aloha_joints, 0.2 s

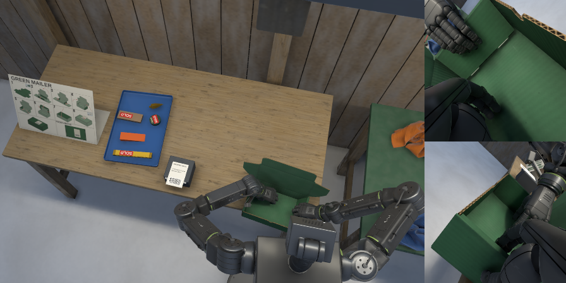R joints 100 42 -147 131 2 -20 72, 359 -88 848, 1 4 -100, 28 96 4, 26, tips 13 29 104, 17 66 105, 4 69 105, -11 65 101, -23 66 91. L joints 43 41 -70 109 -113 59 137, 437 69 818, 14 8 -99, 14 99 10, 39, tips 12 -14 105, 18 -66 105, 4 -65 105, -11 -66 102, -23 -67 92. Torso joints 753. Base. Camera -121 225 2594, 43 6 -90, 8 -100 -2
[0.751, 0.717, -1.217, 1.900, -1.968, 1.035, 2.388, 0.49, 0.012, -0.014, 0.105, 0.018, -0.066, 0.105, 0.004, -0.065, 0.105, -0.011, -0.066, 0.102, -0.023, -0.067, 0.092, 1.747, 0.733, -2.567, 2.282, 0.028, -0.342, 1.251, 0.33, 0.013, 0.029, 0.104, 0.017, 0.066, 0.105, 0.004, 0.069, 0.105, -0.011, 0.065, 0.101, -0.023, 0.066, 0.091, 0.753, 0.000, 0.000, 0.000]

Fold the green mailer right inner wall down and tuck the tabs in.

[0.746, 0.707, -1.231, 1.891, -2.001, 1.036, 2.393, 0.51, 0.013, -0.014, 0.105, 0.019, -0.069, 0.106, 0.004, -0.065, 0.106, -0.011, -0.067, 0.102, -0.023, -0.067, 0.092, 1.714, 0.699, -2.551, 2.218, 0.159, -0.299, 1.168, 0.12, 0.013, 0.035, 0.102, 0.017, 0.062, 0.105, 0.004, 0.067, 0.105, -0.011, 0.064, 0.101, -0.023, 0.065, 0.091, 0.752, 0.000, 0.000, 0.000]
